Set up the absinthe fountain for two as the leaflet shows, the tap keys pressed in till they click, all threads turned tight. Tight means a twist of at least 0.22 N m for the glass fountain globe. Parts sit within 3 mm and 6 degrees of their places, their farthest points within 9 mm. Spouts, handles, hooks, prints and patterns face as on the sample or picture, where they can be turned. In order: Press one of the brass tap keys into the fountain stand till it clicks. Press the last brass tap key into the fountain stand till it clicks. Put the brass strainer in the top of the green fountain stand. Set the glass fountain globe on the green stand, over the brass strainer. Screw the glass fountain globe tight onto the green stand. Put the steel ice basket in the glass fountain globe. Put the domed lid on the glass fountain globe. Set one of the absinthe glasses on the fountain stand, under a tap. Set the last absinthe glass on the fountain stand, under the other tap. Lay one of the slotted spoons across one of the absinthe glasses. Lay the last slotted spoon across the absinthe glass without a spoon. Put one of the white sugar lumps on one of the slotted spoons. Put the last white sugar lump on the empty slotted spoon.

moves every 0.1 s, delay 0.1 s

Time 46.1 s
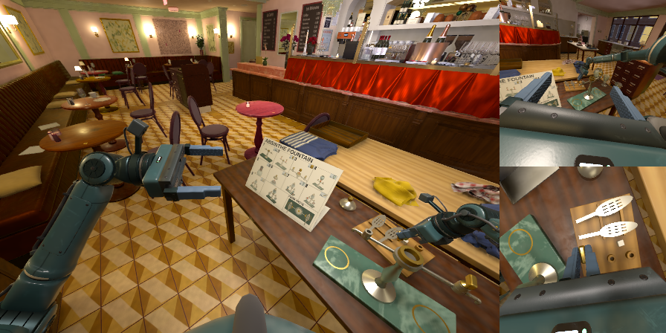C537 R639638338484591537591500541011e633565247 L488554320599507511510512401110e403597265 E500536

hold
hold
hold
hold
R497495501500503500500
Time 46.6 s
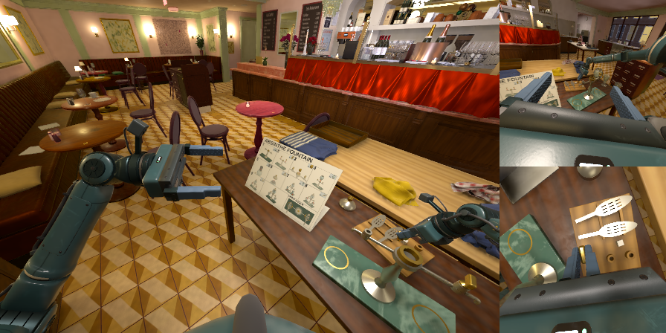C537 R638638338484591537591500541011e633565247 L488554320599507511510512401110e403597265 E500536

R494489503500507500500
R490481505500511500500
R485474508500515500500
R481469508500517500500
R480467506500518500500
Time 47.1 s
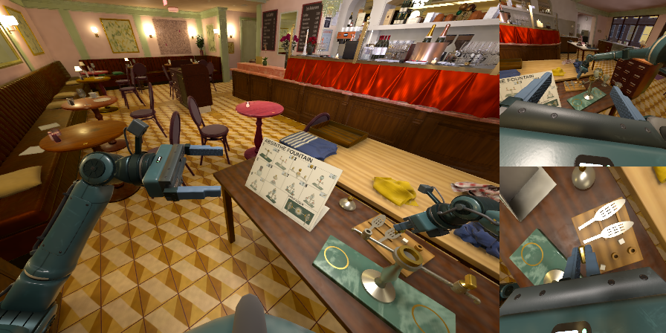C537 R631625341494591540599499517011e635559246 L488554320599507511510512401110e403598265 E500536

R478465504500519501500
R475464502500519501500
R473465498500519500500
R473467495500519500500
R471470491500519501500
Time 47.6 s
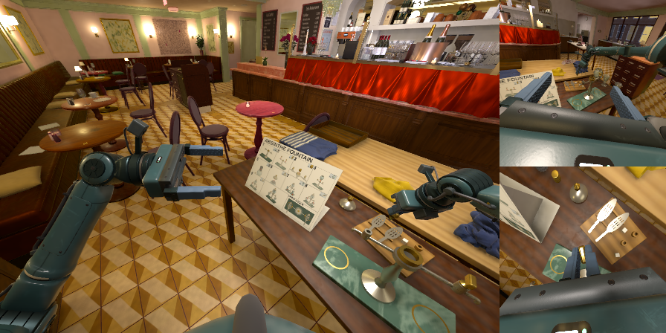C537 R619608341508591541599499485011e636556246 L488554320599507511510512401110e403597265 E500536

R470475487499519501500
R469480483499519500500
R467485480500519500500
R467492477500519501500
R467499475500519501500
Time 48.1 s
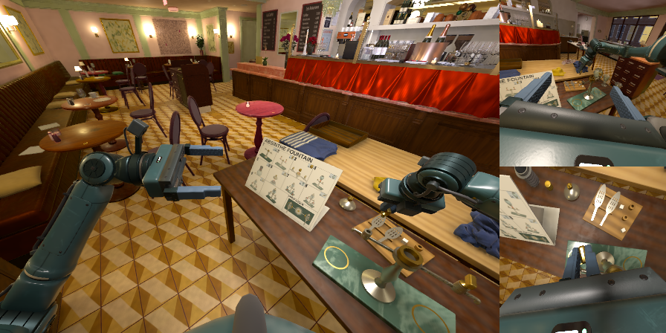C537 R600598329522591535586499448011e634559251 L488554320599507511510512401110e403598265 E500536

R469505475500518500500
R472507477499516500500
R480507483499511501500
R487505489500507501500
R494503494500504500500
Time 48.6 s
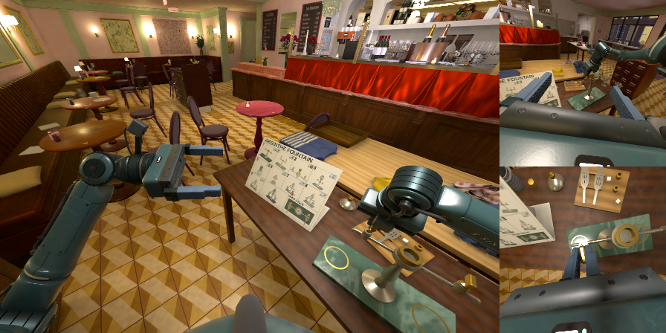C537 R588601320529591530572500431011e629567257 L488554320599507511510512401110e403597265 E500536

hold
hold
hold
R504501504
R508502508
R511504512
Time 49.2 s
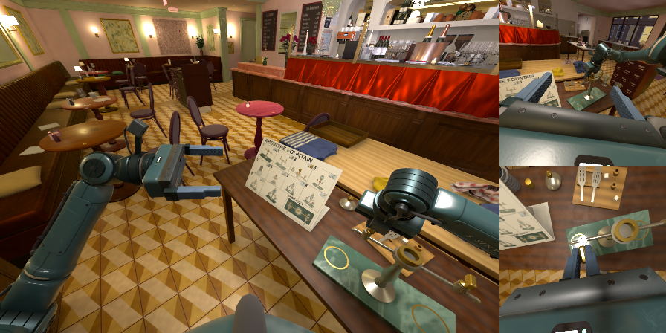C537 R590602321529591529571499430011e629568258 L488554320599507511510512401110e403598265 E500536

R511506513
R507508508
R503509503
R501508501
R501507500
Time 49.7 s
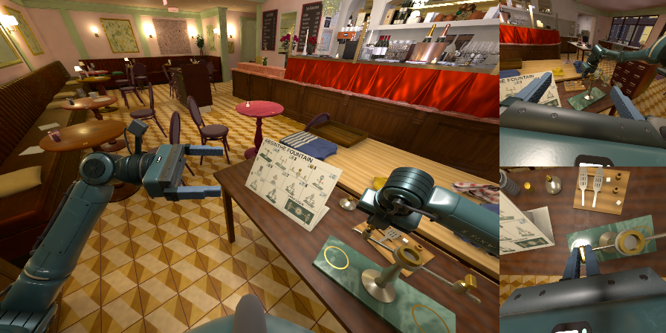C537 R593606325529591529572499430011e629568257 L488554320599507511510512401110e403598265 E500536

hold
R500502500
hold
hold
R500503500
R500506500
